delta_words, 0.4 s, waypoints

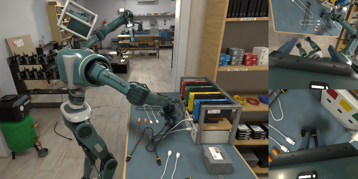R 232 654 980, 26 89 37, 82 -1 -57, 25. L -11 185 1342, 16 90 -41, -9 -40 -91, 110. Base. Camera 1514, -1 39 92, 100 3 0

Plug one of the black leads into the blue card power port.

R down 20 tipnear 2 cw 2 tipleft 2 B500500500
